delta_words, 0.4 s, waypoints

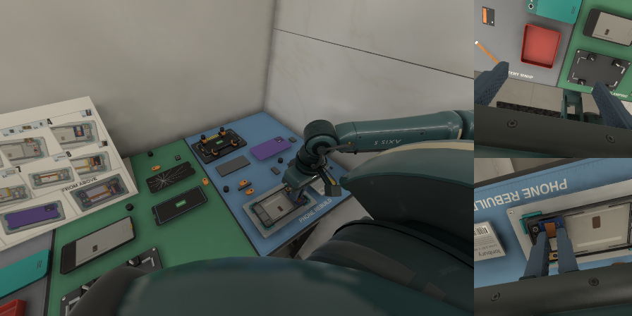R 174 444 294, 0 100 0, -85 0 -53, 11. L -449 210 24, 0 100 0, 85 0 53, 110. Base. Head -32 45. Camera 483, 0 71 71, 100 0 0

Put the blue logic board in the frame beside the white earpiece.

R left 1 down 7 away 1 close 2 E501500
